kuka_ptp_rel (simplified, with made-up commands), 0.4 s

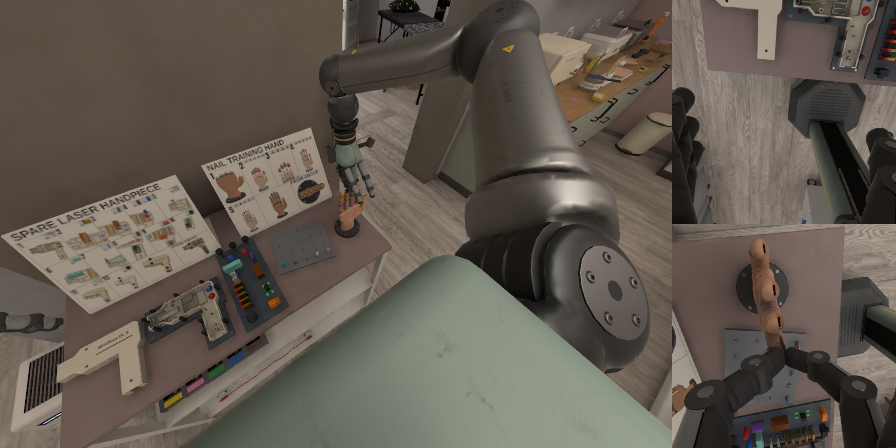R joints 116 46 -131 88 -76 24 -52, 529 -378 247, -16 0 -99, -99 3 16, 0, tips 0 -7 144, 23 93 137, 0 6 145, -23 95 135. L joints -17 134 23 123 -64 34 -123, 427 339 390, 0 0 -100, 0 -100 0, 126, tips 0 76 145, 23 -74 147, 0 -74 147, -23 -74 147. Torso joints 818. Base. Head -35 53. Camera 115 -42 746, 49 -34 -80, -57 -82 0

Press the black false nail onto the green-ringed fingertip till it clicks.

R: PTP_REL {A1 0.09, A2 0.09, A3 0.03, A4 0.16, A5 -0.06, A6 -0.05, A7 0.06}
R: GRIP(15.9)
R: SET_thumb({thumb_x 0.0, thumb_y -8.3, thumb_z 0.4})
R: SET_index({index_x 0.0, index_y 8.0, index_z -6.3})
R: SET_middle({middle_x 0.0, middle_y 7.1, middle_z 1.8})
R: SET_ring({ring_x 0.0, ring_y 5.3, ring_z -4.4})
L: PTP_REL {A1 0.06, A2 -0.07, A3 -0.04, A4 0.07, A5 -0.02, A6 -0.04, A7 -0.01}
